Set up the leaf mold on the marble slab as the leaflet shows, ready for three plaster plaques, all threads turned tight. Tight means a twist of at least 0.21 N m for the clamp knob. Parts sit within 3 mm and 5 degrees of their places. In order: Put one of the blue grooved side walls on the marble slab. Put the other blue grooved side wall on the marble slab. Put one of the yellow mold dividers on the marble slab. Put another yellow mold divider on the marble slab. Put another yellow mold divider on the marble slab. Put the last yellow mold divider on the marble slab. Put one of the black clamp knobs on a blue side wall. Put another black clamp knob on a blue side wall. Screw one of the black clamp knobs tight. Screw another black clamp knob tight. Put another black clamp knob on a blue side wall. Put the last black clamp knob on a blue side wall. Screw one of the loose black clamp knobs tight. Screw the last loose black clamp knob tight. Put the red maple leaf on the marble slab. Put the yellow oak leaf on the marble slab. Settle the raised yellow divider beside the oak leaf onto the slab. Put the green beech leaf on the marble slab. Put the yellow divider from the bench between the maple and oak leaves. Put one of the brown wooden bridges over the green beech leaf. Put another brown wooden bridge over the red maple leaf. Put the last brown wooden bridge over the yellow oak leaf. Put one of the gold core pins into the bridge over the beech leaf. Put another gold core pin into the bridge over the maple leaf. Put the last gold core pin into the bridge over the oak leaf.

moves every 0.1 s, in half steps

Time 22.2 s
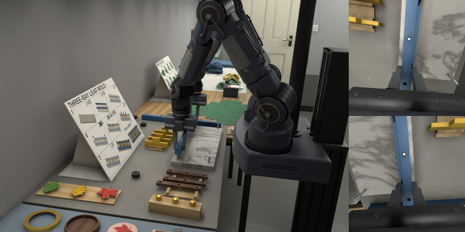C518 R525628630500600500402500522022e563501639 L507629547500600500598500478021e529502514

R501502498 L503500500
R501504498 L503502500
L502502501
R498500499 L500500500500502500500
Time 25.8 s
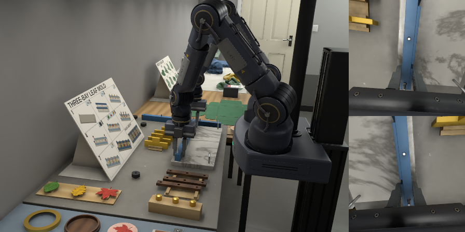C518 R525635630500600499402500522022e556505639 L507635547500600499598500478022e525506518

hold
hold
L501498498500500500500
hold
hold
hold
R501500498500502500512 L503500500500500500512
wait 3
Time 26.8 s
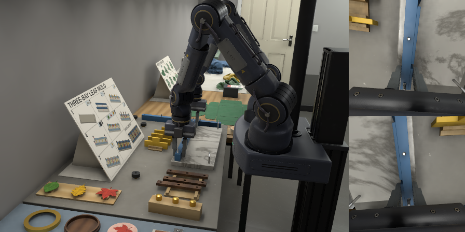C518 R525635630500600499403500522022e556505639 L507635547500600499598500478031e525506518

L501498498
hold
hold
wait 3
L501500498500502500500
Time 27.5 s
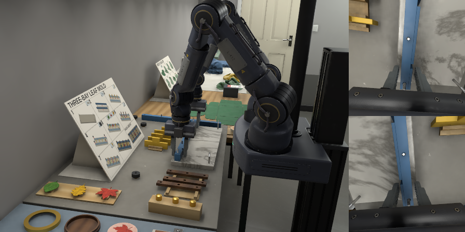C518 R525636630500600499403500523034e556505639 L507635547500600499598500478034e525506518

hold
hold
R501492498 L501494498
R503464500 L501472498
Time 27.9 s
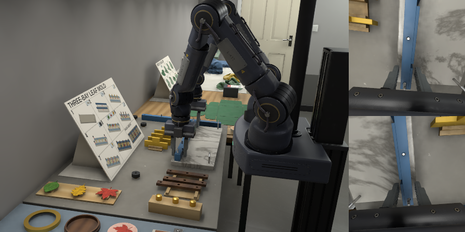C518 R525635630500600499403500523034e556505639 L507635547500600499597500477034e525506518

R502434501500502500503 L501444498
R497424510500512500500 L496426492500498500500
R491434521500528500500 L486424482500494500500
R484458533500554500500 L461438456500484500500
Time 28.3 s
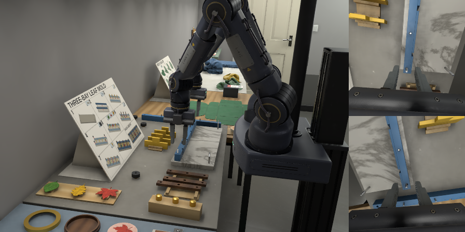C518 R524621633500600499407500536037e568499640 L505621544500600499598500480034e532500509

R478480541501576498500 L439454436500474500500
R474494549501588498500 L427464424500468500500
R475498551501588498500 L430472427502470501500
R476498555500588500500 L448478441502476501500
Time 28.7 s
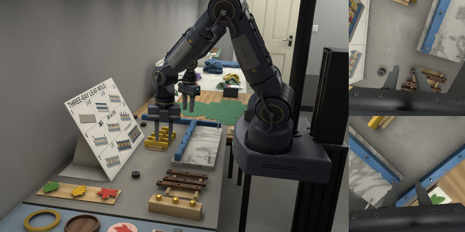C518 R519620642500600499438501578037e567499639 L492614532500600500600500498034e535499499

R476500553500588500500 L465484460500484500500
R476502553500590500500 L482490478500490500500
R478504547501586498500
R480510541501578498500
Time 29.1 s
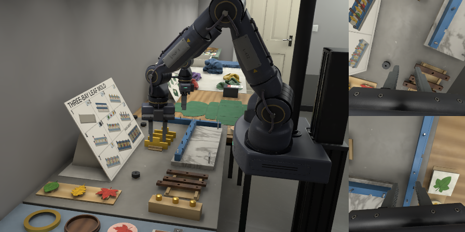C518 R514620653500600499502501600037e563501639 L487612526500600500600500507034e535499496

R485518532502564501500
R490532525502538501500
R495542516
R497530508
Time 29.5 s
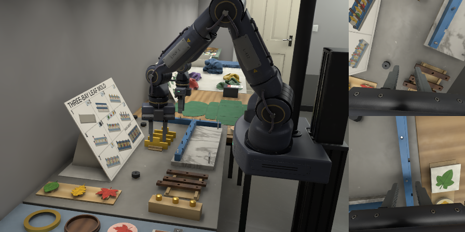C518 R511627658500600500526500597037e556505640 L487612526500600500600500507034e535499496

R500512503
hold
hold
R501514498
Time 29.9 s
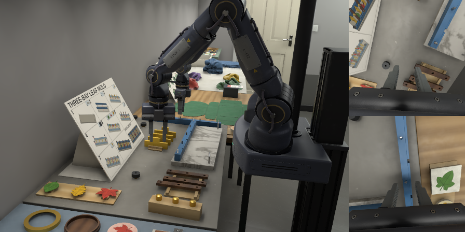C518 R511628658500600500525500597037e555506640 L487612526500600500600500507034e535499496

R501532498
R501542498
R501540498
R501538498
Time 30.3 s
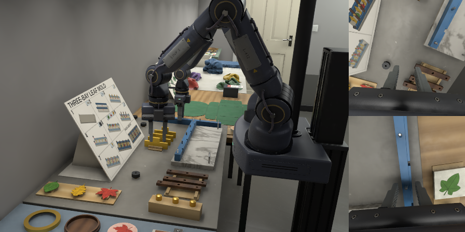C518 R511636658500600500525500597037e550511642 L487612526500600500600500507034e535499496

R501534498
R503520500
hold
hold
R500498500500500500463
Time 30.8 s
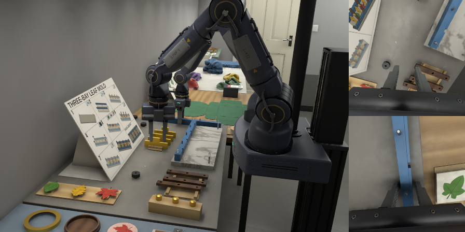C518 R511640658500600500525500597037e548514643 L487612526500600500600500507034e535499496

R500498500
hold
hold
hold
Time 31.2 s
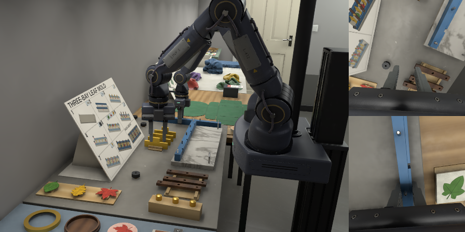C518 R511640658500600500525500597022e548514643 L487612526500600500600500507034e535499496

hold
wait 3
R501464498
R502430497
R503408492
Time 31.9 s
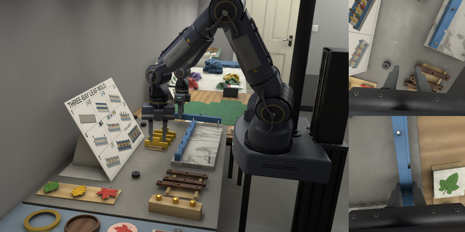C518 R511634658500600500525500597022e551510641 L487612526500600500600500507034e535499496

R508410481500494500500
R516434444500468500500
R526462406500438500500
R533486381500422500500
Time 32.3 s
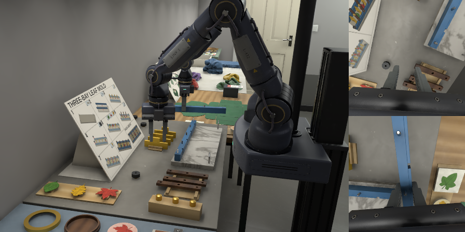C518 R515620644500600500496500600022e562500636 L487612526500600500600500507034e535499496

R535494372500418500500
R535498369500420500500
R535498369500420500500
R535498369500420500500
